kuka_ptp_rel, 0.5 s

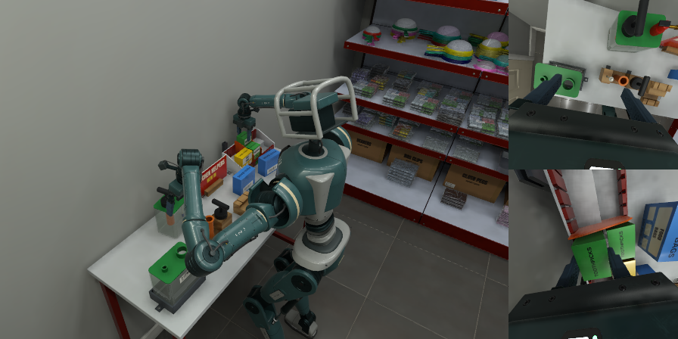R joints 98 45 -107 69 -81 82 -68, 564 -344 139, 0 0 -100, -100 0 0, 49. L joints 153 87 -117 128 -75 106 -137, 324 361 323, 26 0 -97, 1 -100 0, 110. Torso joints 403. Base. Camera -382 1009 1170, 43 -67 -60, -83 -56 3

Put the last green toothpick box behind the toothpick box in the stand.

R: PTP_REL {A1 -0.74, A2 -0.14, A3 -0.10, A4 -0.34, A5 -0.20, A6 -0.70, A7 -0.19}
R: GRIP(58.9)
